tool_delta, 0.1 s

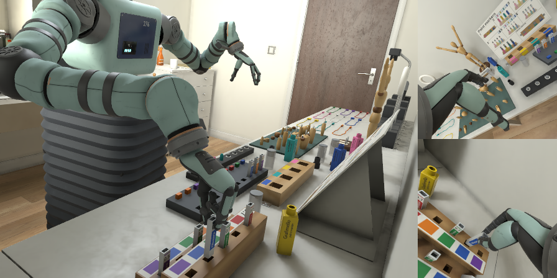R 34 267 431, 1 100 -1, 79 -1 -62, 0, tips 12 29 104, 13 46 106, 6 38 53. L 151 129 1238, 0 100 0, -91 0 40, 81, tips 13 10 103, 18 -89 104, 3 -90 105. Base. Camera 396, 3 29 96, 100 -10 0

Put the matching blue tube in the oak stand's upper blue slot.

R500500502500500500499t502512496i502486495m500500500 L500500500500500500500t500500500m500500500 B500500500
